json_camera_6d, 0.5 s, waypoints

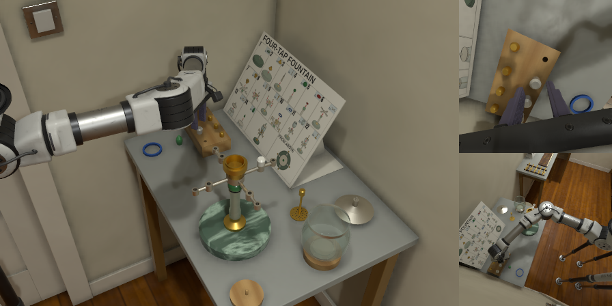R -95 -97 1552, 1 74 67, -48 59 -65, 36. Base. Camera 1063, 0 -74 -67
{"arm": {"position": [-0.095, -0.097, 1.552], "rotation": [0.877, 0.314, -0.363, -0.480, 0.594, -0.646], "gripper": 0.036}, "base": [0.000, 0.000, 0.000]}

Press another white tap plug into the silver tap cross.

{"arm": {"position": [-0.095, -0.075, 1.571], "rotation": [0.879, 0.314, -0.360, -0.477, 0.597, -0.645], "gripper": 0.036}, "base": [0.000, 0.000, 0.000]}
